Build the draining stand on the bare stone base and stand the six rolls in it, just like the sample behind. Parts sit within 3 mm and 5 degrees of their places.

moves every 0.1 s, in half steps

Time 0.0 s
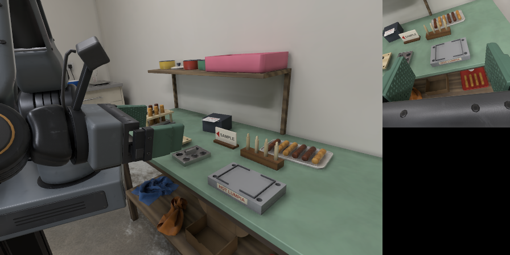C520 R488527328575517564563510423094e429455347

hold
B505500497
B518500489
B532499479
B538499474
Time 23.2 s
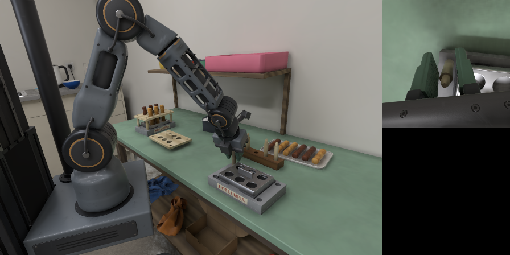C520 R534587413525589537582500443026e464481382

R500498500
R500476500
R502450501
R506436502
R516436505500504500510
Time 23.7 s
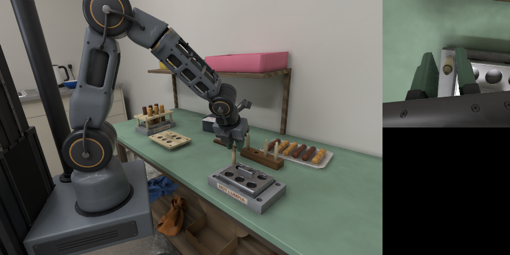C520 R535576413526589537582500443026e459479381

R538454515500510500500
R563476524501516498500
R587502531501524498500
R600516534501528498500
R589522532500524500500
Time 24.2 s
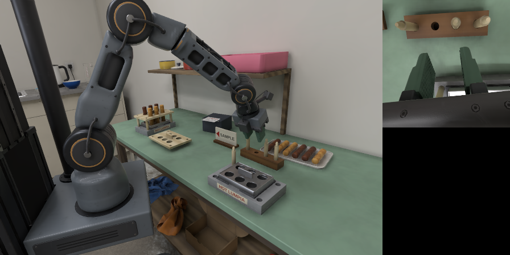C520 R555574420533589532569500428036e468483385

R568518523500518500500
R539510513501510498500
R514504504501504498500
hold
hold
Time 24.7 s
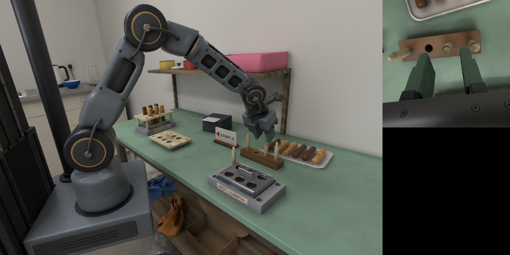C520 R562576423535589530565500424036e475488388

R497520501500500500490
R496540499
R507548507
R522542514
R524532518
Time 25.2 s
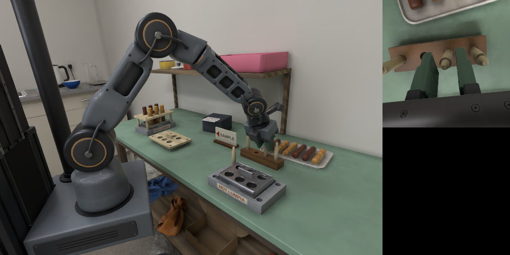C520 R565586425534589530565500424026e480492389

R517522514
R507512507
hold
hold
R500498500500500500474
hold
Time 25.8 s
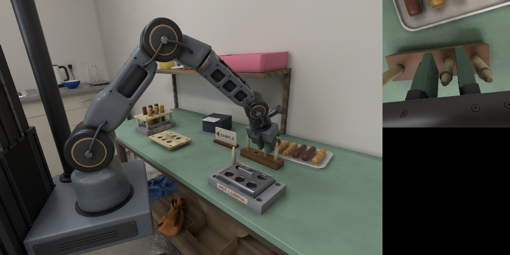C520 R566588426535589530565500424026e483494391

hold
hold
hold
hold
R500496500
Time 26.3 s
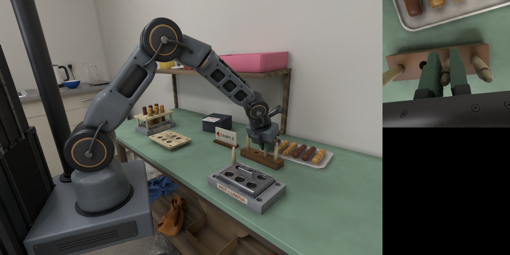C520 R566588426535589530565500424013e483494391

R500474500
R498448499
R490434493500494500500
R475436484500488500500
R447450463500476500500
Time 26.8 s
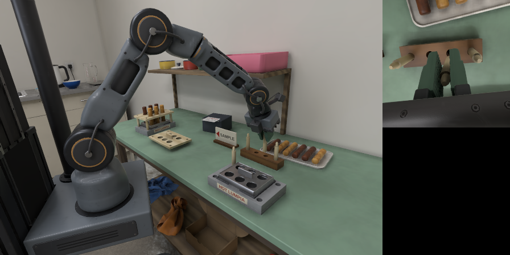C520 R564575424533589531568500427013e476489388

R422466444500464500500
R403482432499456502500
R391494429499450502500
R383504431499446502500
R378510438499446502500
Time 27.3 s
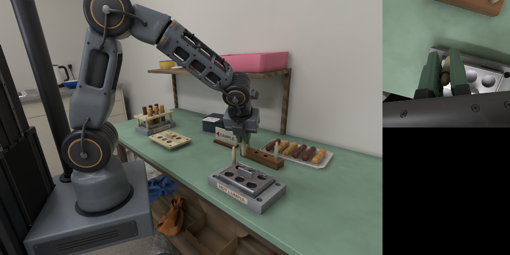C520 R538571407519589542592499460013e458479378

R383518448500452500500
R397526460502458501500
R431538474501470503500
R464546486499484502500
R485534493
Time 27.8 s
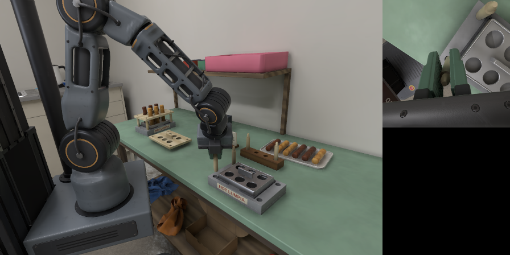C520 R515579398505589546600500491013e451477375

R495512497500498500500
hold
hold
R502502501
R502506501497500501500
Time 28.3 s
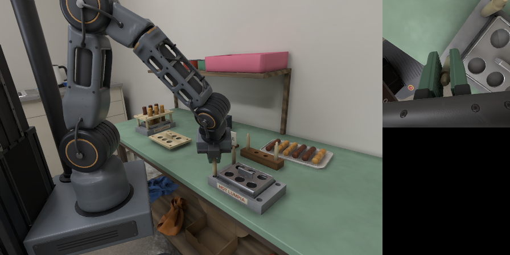C520 R515580398504589546600500492013e452477375

R500510500
R500510500497500501500
R500512500
R500512500
R498512499
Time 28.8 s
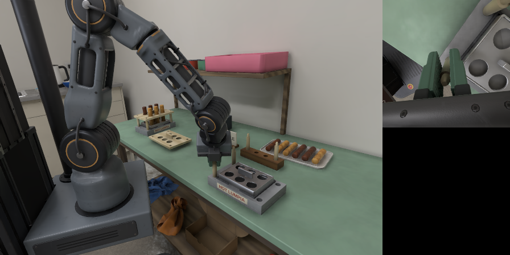C520 R515584398504590544600500492013e454478376

R500510500
R500510500
R500512500
R500512500
R500512500
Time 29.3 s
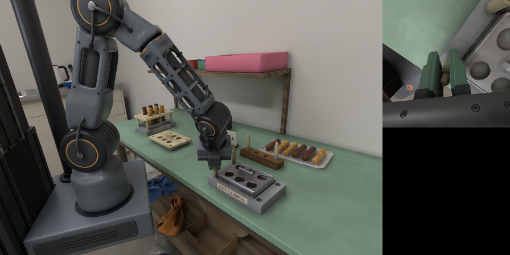C520 R515587398504590544600500492013e457478376

hold
R500502500
hold
hold
R500502500500500500513
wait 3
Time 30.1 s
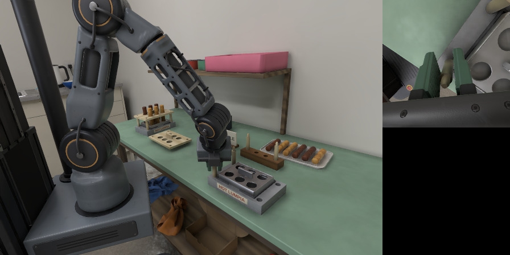C520 R515587398504590544600500492025e458479376

hold
hold
R500490500
R500466500
R502444501
